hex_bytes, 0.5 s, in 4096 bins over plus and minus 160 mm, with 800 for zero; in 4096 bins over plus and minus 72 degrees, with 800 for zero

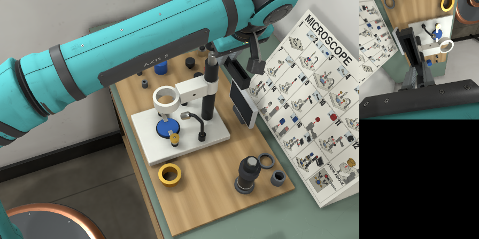R 96 541 541, -14 94 31, -92 0 -40, 17. Camera 864, -1 82 57, 100 1 0

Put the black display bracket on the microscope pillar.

8407F78C18047F37FDFFF
